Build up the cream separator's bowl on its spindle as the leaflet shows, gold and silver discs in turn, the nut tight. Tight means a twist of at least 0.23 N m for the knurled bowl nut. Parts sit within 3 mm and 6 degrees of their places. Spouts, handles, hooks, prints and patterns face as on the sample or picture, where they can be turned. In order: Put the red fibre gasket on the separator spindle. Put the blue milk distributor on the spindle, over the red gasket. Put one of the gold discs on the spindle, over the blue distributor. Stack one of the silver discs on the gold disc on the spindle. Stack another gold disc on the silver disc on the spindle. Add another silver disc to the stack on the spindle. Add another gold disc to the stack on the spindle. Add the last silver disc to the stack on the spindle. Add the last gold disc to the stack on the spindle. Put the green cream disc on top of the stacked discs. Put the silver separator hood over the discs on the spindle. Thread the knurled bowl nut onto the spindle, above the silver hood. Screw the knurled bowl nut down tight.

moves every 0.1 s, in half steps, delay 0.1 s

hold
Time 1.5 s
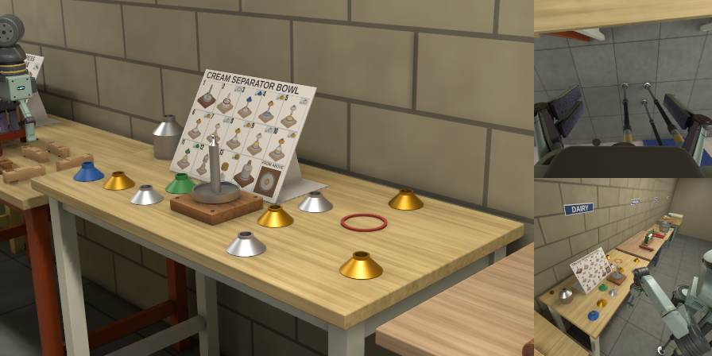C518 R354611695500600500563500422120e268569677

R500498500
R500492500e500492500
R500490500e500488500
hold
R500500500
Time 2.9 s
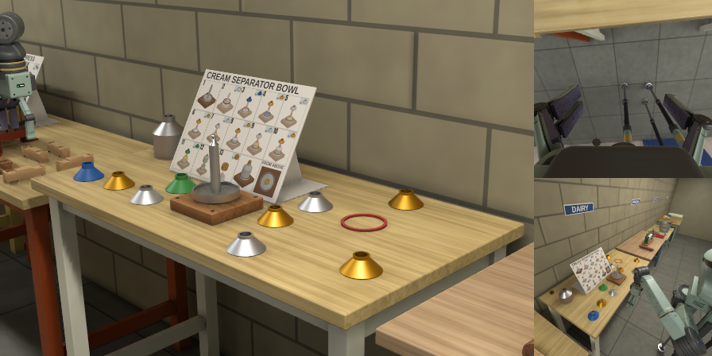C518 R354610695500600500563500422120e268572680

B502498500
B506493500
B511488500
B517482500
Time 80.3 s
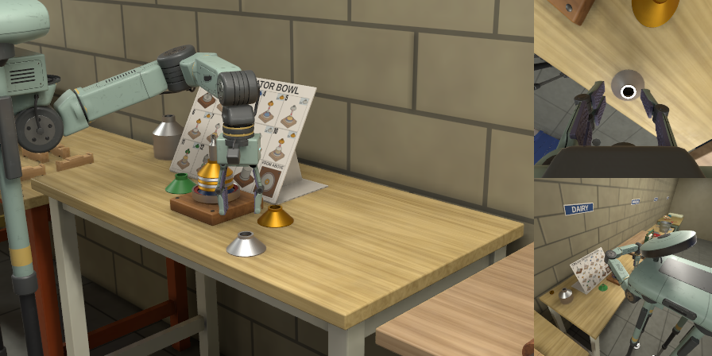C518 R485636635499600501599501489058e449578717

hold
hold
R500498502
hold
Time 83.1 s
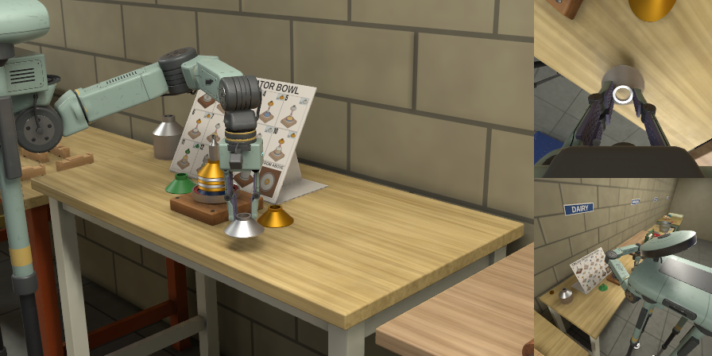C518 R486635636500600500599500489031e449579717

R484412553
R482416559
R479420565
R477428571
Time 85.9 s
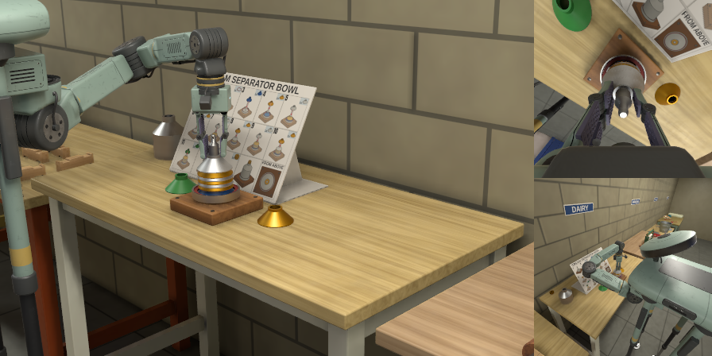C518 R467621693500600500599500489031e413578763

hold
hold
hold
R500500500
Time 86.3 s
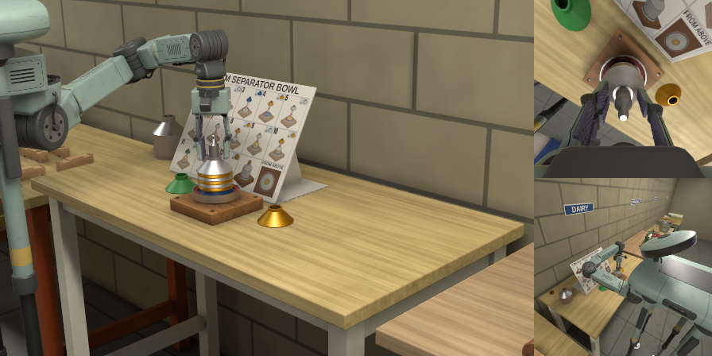C518 R467622694500600500599500489046e413578764

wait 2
R500472500500500500512
R502440496
R507418482
R516418463
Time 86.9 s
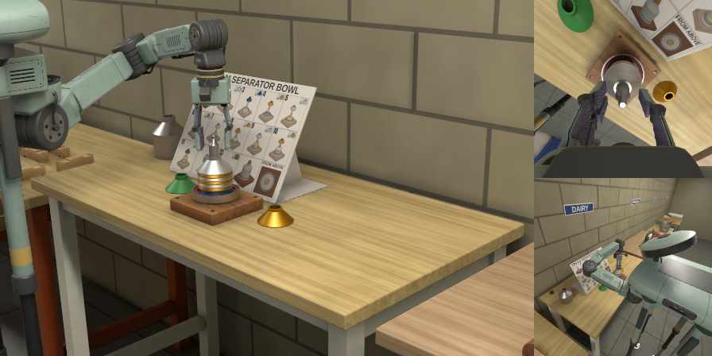C518 R468614693500600500599500489056e413575763

R540450442
R559498429
R571544437
R574570453
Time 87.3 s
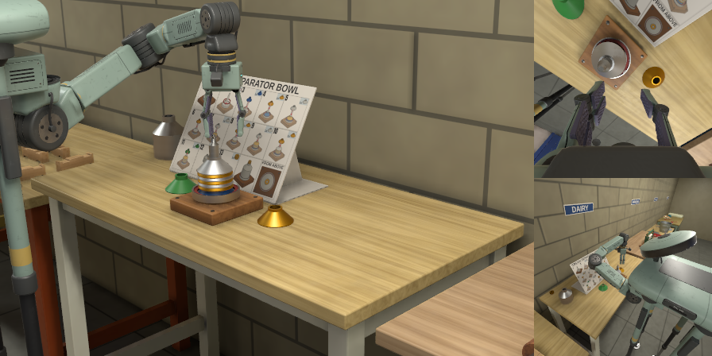C518 R477607681500600500599500489058e422568752

R573584467
R571590475
R569594479
R565592483
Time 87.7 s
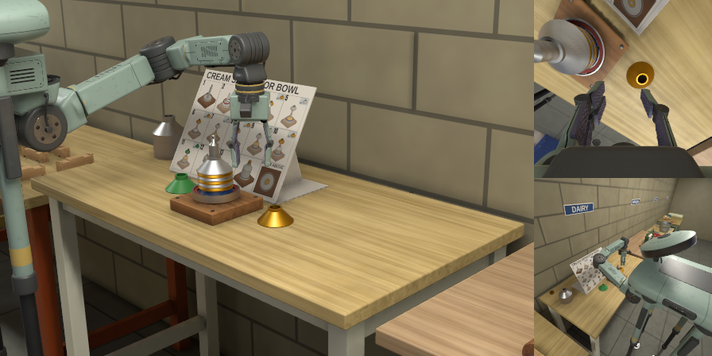C518 R492624674499600500599501489058e434575743

R556580488
R542562492
R524536497
R508516500
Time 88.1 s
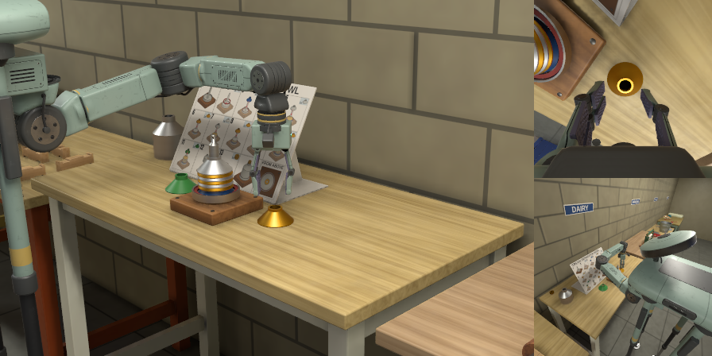C518 R502638672499600500599501489058e441583738

hold
hold
R500512500500500500490
R500526500500500500485
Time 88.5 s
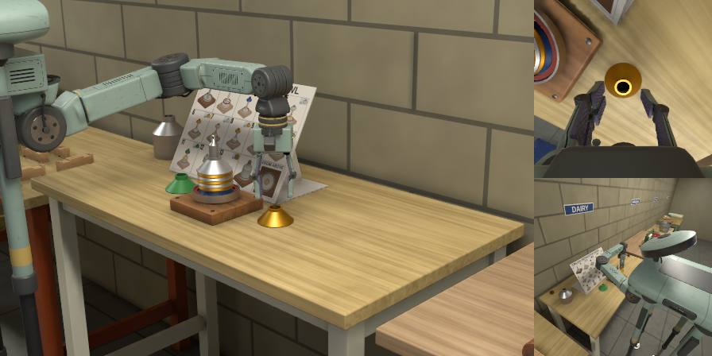C518 R502639672500600500599500489058e441584738

R500532500
R500528500
R500522500
R500514500
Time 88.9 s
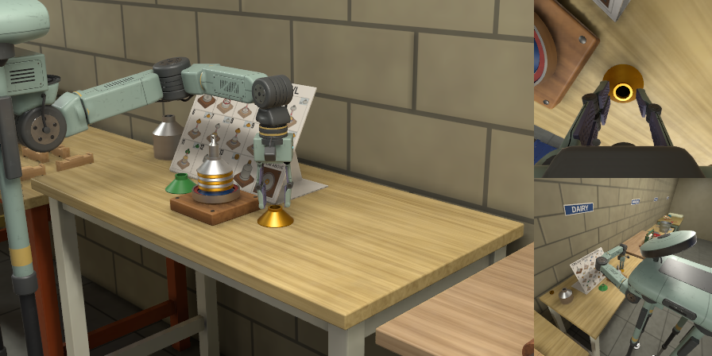C518 R502645672500600500599500489043e441587738

R500506500
hold
R500500500500500500477
hold
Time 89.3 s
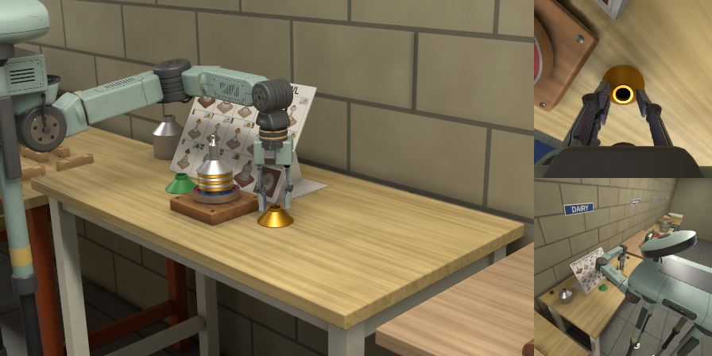C518 R502647672500600500599500489043e441588738

hold
hold
hold
hold
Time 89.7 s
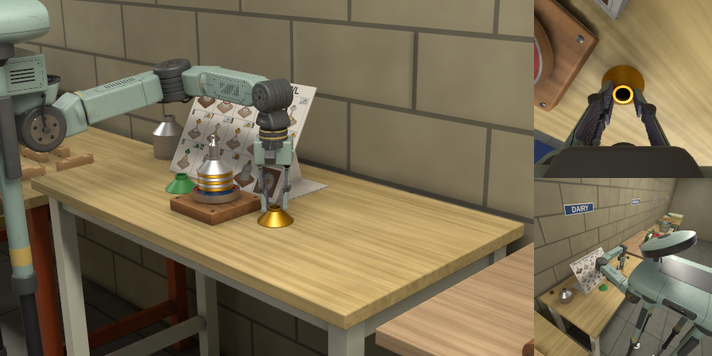C518 R502647672500600500599500489032e441588738

hold
hold
hold
hold
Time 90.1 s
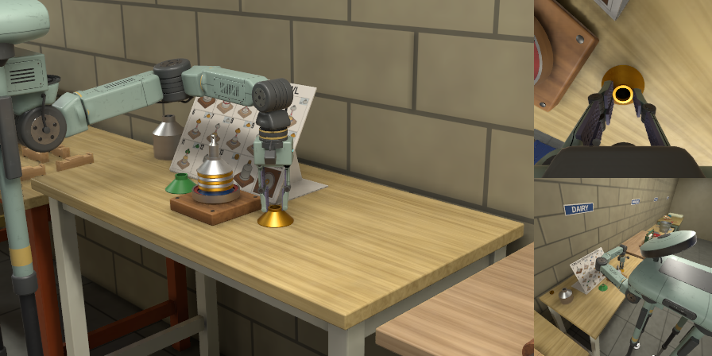C518 R502647672500600500599500489031e441588738

R498472502
R494442504
R488412508
R480398511
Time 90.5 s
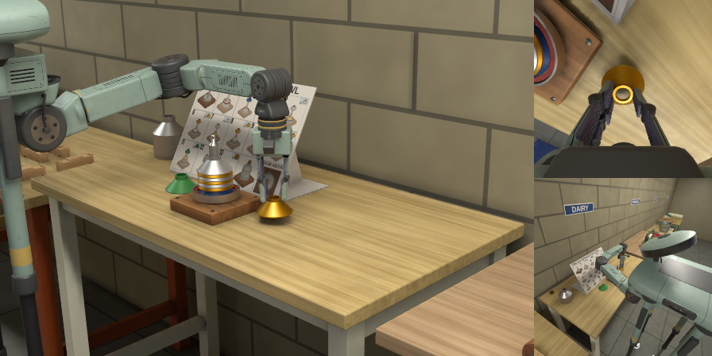C518 R502639672500600500599500489031e441585738

R473392517e478456511
R465394521
R457400528
R449406532
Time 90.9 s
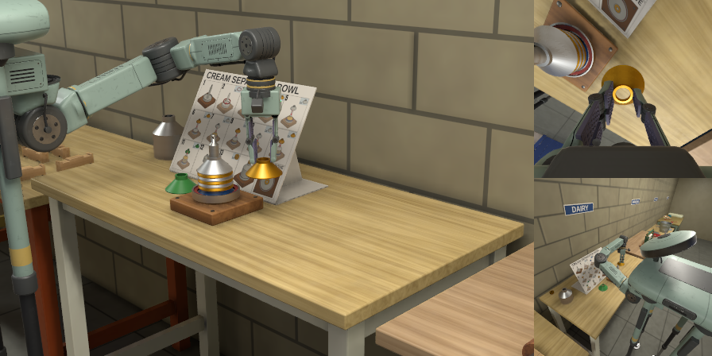C518 R495617676501600500599499489031e436576741

R440416539
R428428545
R420450551
R416470554
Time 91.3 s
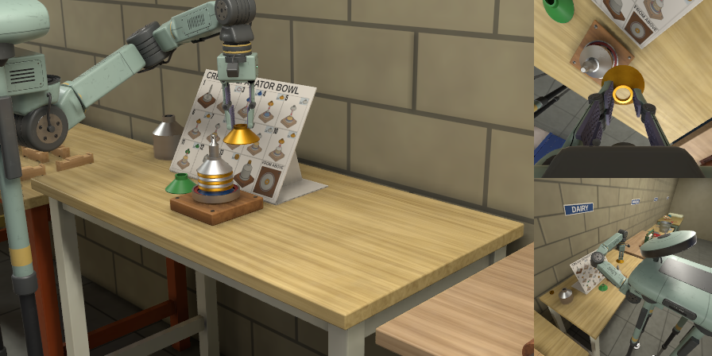C518 R482600684501600500599499489031e426567747

R424490547
R441504536
R467508521
hold
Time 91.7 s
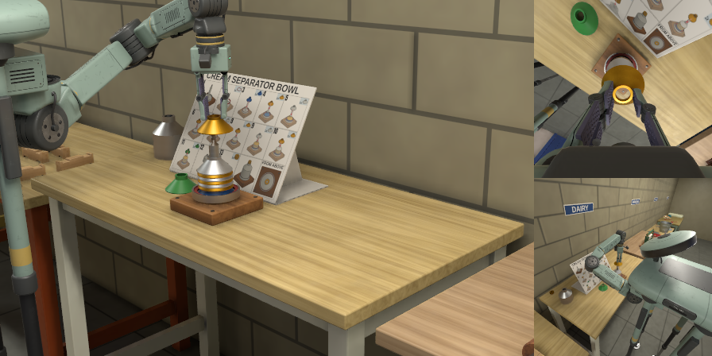C518 R468598693501600500599499489031e414567758

hold
hold
R500526500
R500552500
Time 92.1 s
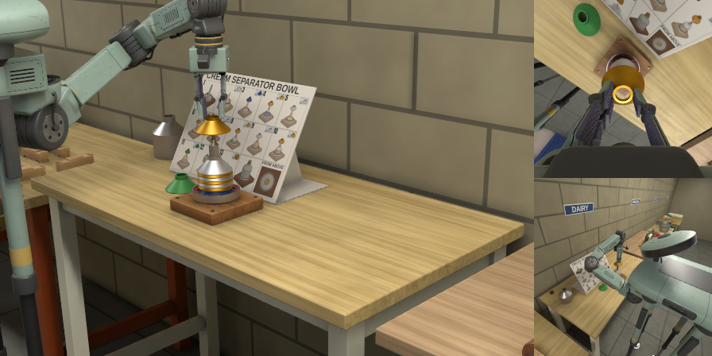C518 R467598693500600500599500489031e413567759

R500564500
R500560500
R500548500
R500538500
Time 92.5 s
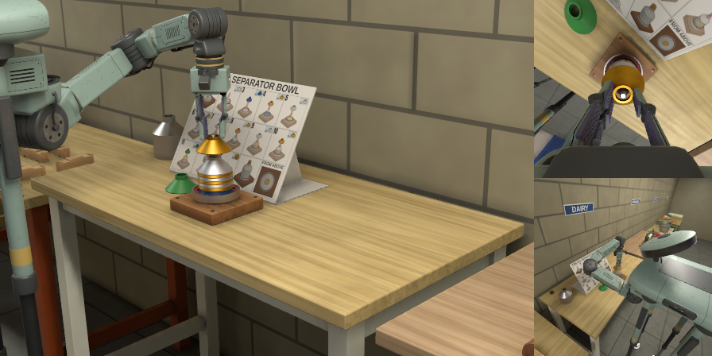C518 R467611693500600500599500489031e413572761

R500534500
R500536500
R500528500
R500516500500500500515
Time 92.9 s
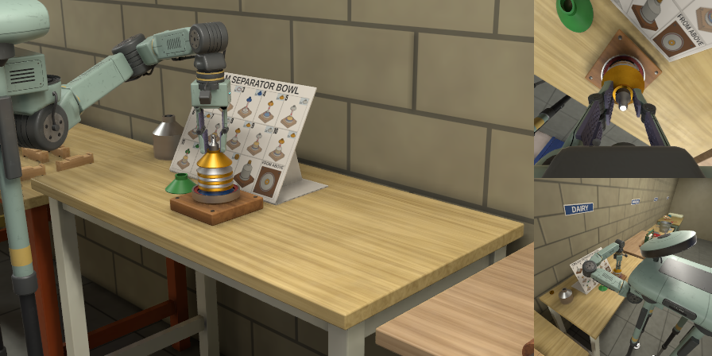C518 R467619693500600500599500489031e413576763

R500508500
hold
hold
hold
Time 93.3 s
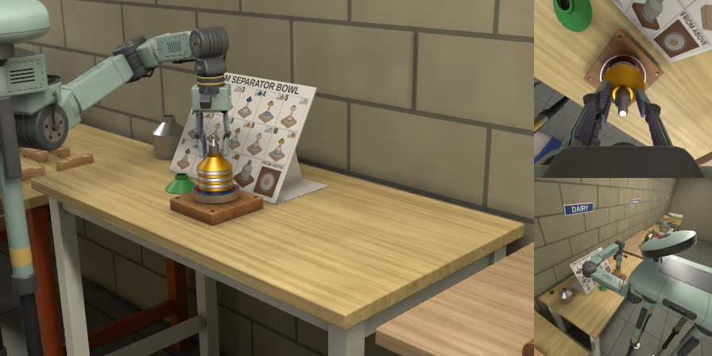C518 R467620693500600500599500489045e413577763

hold
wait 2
R500474500500500500512
R498452504
R487448527
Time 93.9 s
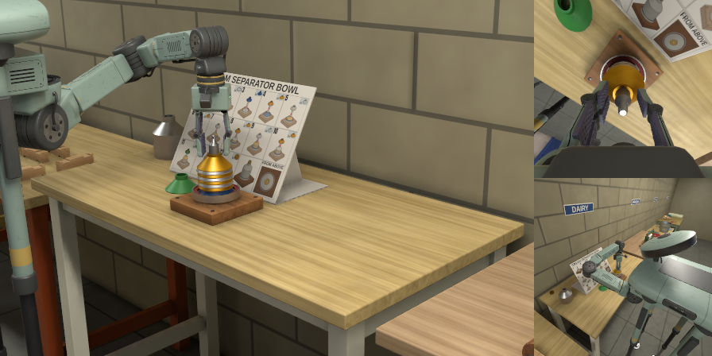C518 R467617694500600500599500489048e413575763

R476470553
R463504572e422492539
R455536574e410504546
R451554574500500500500e412526546
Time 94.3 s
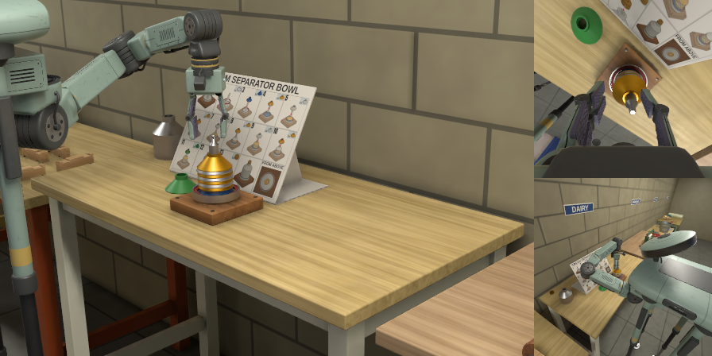C518 R463612703500600500599500489058e404574767

R453558572
R453562572e409532536
R453560570e405510524
R453560568e409518520
